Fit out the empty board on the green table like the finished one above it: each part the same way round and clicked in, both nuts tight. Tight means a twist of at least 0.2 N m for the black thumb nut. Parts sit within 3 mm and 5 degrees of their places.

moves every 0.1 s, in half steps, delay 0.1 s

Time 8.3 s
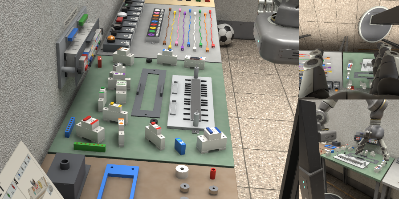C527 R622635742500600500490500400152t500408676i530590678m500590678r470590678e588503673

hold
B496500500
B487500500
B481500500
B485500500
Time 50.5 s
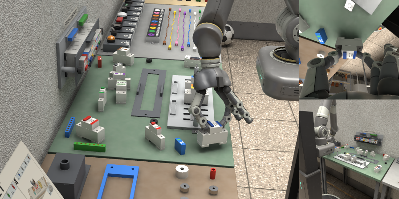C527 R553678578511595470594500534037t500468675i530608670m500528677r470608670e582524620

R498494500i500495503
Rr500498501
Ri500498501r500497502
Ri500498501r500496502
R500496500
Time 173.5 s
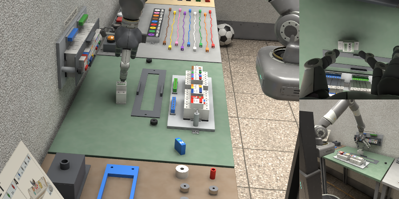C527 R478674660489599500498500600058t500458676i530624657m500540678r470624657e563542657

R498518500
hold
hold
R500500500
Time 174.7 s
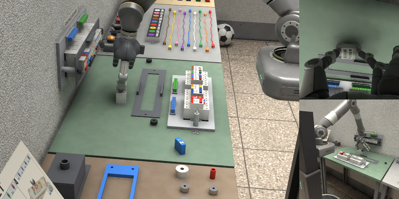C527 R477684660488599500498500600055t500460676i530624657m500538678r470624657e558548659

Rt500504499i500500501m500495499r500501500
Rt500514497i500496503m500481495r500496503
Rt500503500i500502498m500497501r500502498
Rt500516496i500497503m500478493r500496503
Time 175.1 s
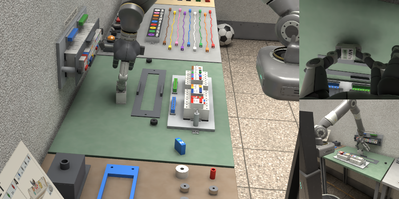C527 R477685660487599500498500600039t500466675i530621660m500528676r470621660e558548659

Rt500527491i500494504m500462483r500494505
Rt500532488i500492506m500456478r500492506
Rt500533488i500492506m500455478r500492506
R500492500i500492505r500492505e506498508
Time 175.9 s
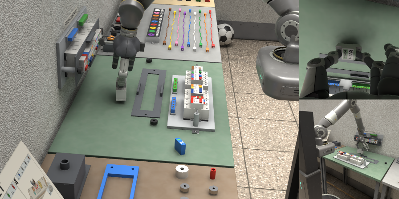C527 R477680660487599500498500600037t500468675i530606670m500528677r470606670e559547659

R500482502i500492504r500492504
Ri500493504r500493504
hold
hold
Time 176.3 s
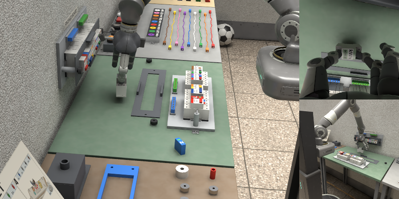C527 R477677660487599500498500600037t500468675i530596676m500528677r470596676e561545659

R504484500
R514468501500496500500
R546456500500484500500
R576452500500468500500
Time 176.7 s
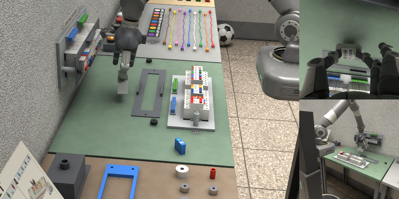C527 R482672660487599500492499600037t500468675i530595676m500528677r470595676e567540658

R596456503500452500500
R606466503500438500500e589458516
R604476501500432498500e587466516
R600478503500430498500
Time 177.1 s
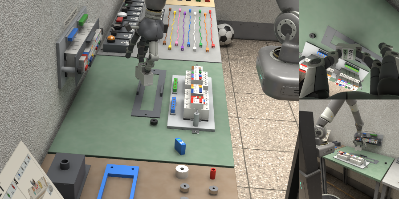C527 R501664660487599496456498590037t500468675i530595676m500528677r470595676e582532660

R596478501500430498500
R594478501498432498500
R592480501498436498500
R588482502498438498500e563480481
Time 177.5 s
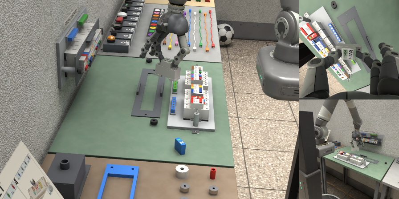C527 R522660660491599491417498556037t500468675i530595676m500528677r470595676e599525659

R586486500500444498500e555484477
R584494500500452498500e546482462
R580502500498458498500e527482449
R556512501498472498500e512490469
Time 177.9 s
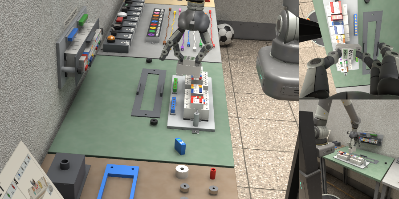C527 R543658661496599488401498514037t500468675i530595676m500528677r470595676e613519648

R530518499500488498500
R512518501
R504512500
hold
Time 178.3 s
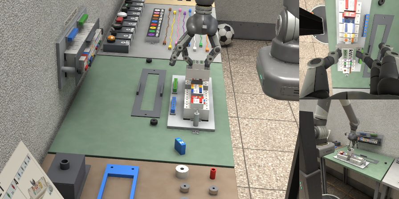C527 R547661661497599488400498509037t500468675i530595676m500528677r470595676e613520648

R500500500500500500500
hold
R500498502
hold
R500502500
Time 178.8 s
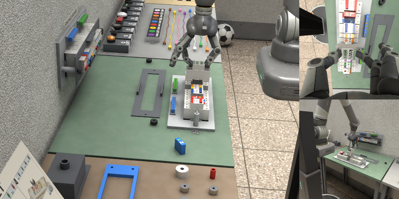C527 R548662661497599488400499509037t500468675i530595676m500528677r470595676e613520650

R500508500
R500516500
R500524500
R500532500
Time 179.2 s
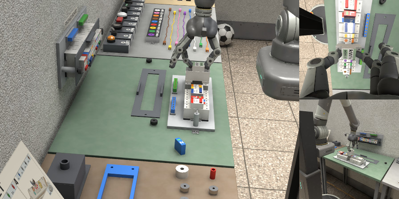C527 R548664661497599488400499509037t500468675i530595676m500528677r470595676e612521652

R500538500
R500540500
R500538500
R500528500
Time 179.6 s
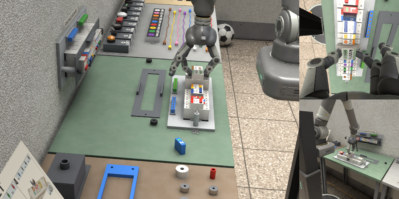C527 R548672661498599487400499509037t500468675i530595676m500528677r470595676e608524661

R500518500
R500510500
R500504500
hold
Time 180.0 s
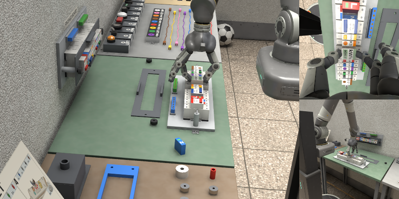C527 R547678661498599488400499509037t500468675i530595676m500528677r470595676e604527665

hold
R502504498
R502508498
R500510500
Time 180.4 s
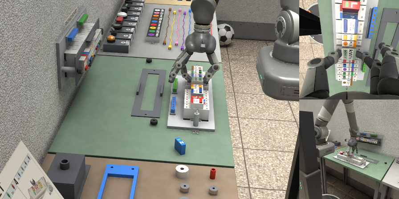C527 R548679661497599488400499509037t500468675i530595676m500528677r470595676e603527666

R500510500
R500514500
R500520498
R500528498
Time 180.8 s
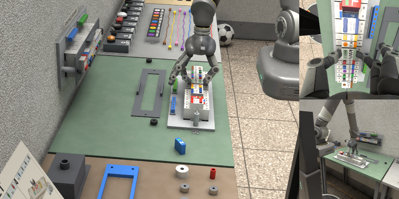C527 R548681661497599488400498509037t500468675i530595676m500528676r470595676e602528667

R500534498
R500528498t500531488m500455479
hold
hold
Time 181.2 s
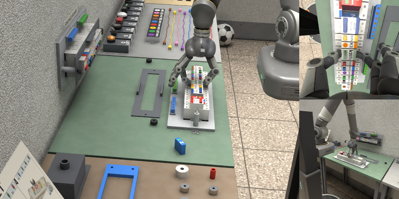C527 R548682661497599488400498509036t500468674i530595676m500528675r470595676e600529668

R500508500500500500500
R500494500
R500494500
hold
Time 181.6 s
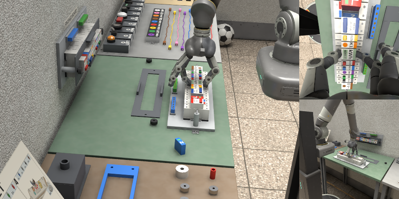C527 R548682661497599488400498509037t500467675i530595676m500527676r470595676e601529667

hold
Rt500517495m500476492
Rt500500499m500499500
R502498500t500499500m500501500
Rt500498500m500502500
Rt500497500m500502500
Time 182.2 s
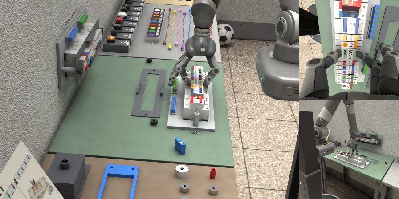C527 R548682661497599488400498509041t500465675i530595676m500530677r470595676e601528667

Rm500502500
Rt500498500
Rt500499500
R500490500i500512493m500503500r500512494
R498472498t500499501i500517491m500504501r500517491e525488487
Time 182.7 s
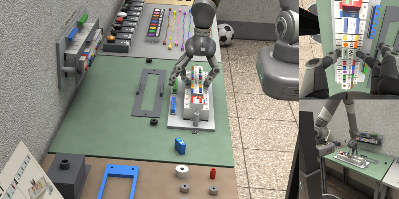C527 R548681661497599488400498509046t500463675i530595676m500532677r470595676e601528667

R495454482500504500500t500495501i500520488m500506501r500517490
R490440455502508500500i500516489m500505501r500514490
R484448425504516498500i500512491m500504500r500511492
R477470401506528498500i500508493r500510492
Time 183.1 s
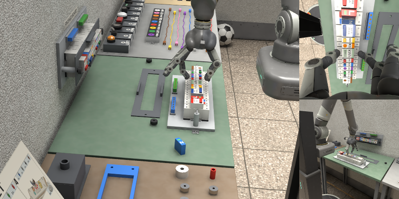C527 R547672656497599489401498512055t500460676i530616665m500538678r470614666e607523657

R475488397506532498500i500505496r500507494
R480498411504530498500
R484502425504528498500e475502485
R483504429504528498500r500502498
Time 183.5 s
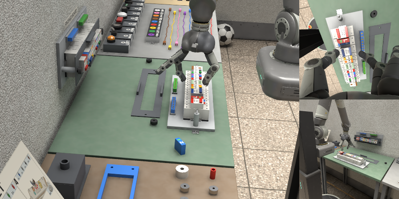C527 R542668635497600495406499534058t500458676i530624657m500540678r470623659e603519641

R481506429504530496500r500503497
R481508429504530496500
R483508431504528496500
R484506427504530496500
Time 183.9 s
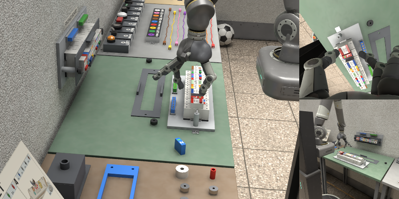C527 R538669617499600501417499556058t500458676i530624657m500540678r470622659e592521638

R480506419504534496500
R478508415504534494500
R479512407504536494500e429528476
R477516399504538494500e423534468
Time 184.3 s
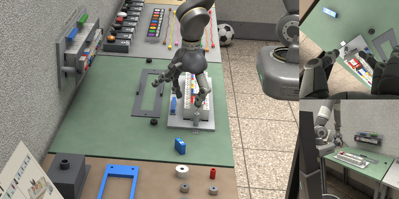C527 R534670602504600504432500573058t500458676i530624657m500540678r470622659e583524634

R475526395504534494500e418542458
R475538397502528494500
R480546419500520496500
R488548451500510498500
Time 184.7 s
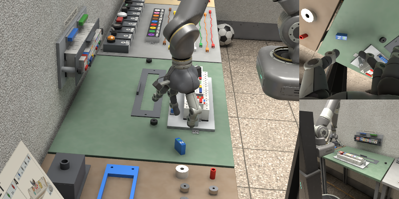C527 R529676579510599506453500588058t500458676i530624657m500540678r470622659e564534625

R495538478
R498524492
R500512500
hold
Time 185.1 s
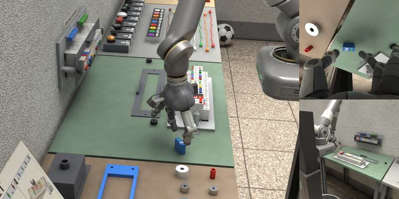C527 R527685572512599506457500591058t500458676i530624657m500540678r470622659e556540619

hold
hold
R502512500
R502526500
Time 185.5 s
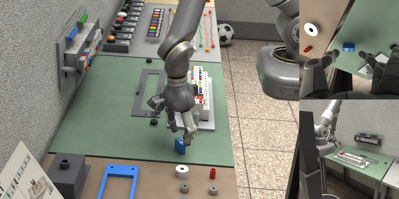C527 R527685572511599505457500590058t500458676i530624657m500540678r470622659e556540619

R500528500
R498520500500500502500t500504500m500496500r500503498
R500512500t500505500m500495500
hold
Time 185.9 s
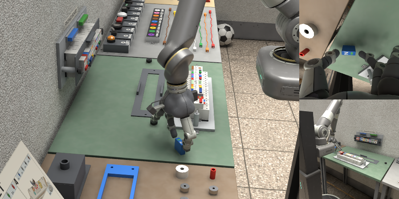C527 R527691572511599505457500590057t500459676i530624657m500539678r470623659e553543617

R500502502t500508499i500499501m500489498r500499501
Rt500501500i500500499m500499500r500501499
Rt500509498i500499501m500488497r500498502
Rt500520494i500496503m500473491r500494505
